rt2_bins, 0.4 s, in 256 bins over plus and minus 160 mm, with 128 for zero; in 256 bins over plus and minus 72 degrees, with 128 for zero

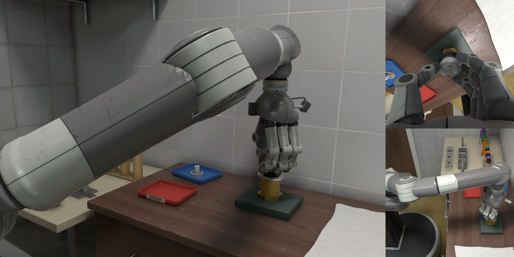R 675 -186 117, 0 0 -100, -61 -79 0, 46, tips 0 -35 175, 30 22 177, 0 35 179, -30 19 176. Base. Camera -94 -497 369, 80 57 -20, 58 -81 1

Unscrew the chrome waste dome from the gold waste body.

0 128 128 128 128 128 205 202 128 128 128 128 127 127 128 126 127 128 128 128 128 128 128
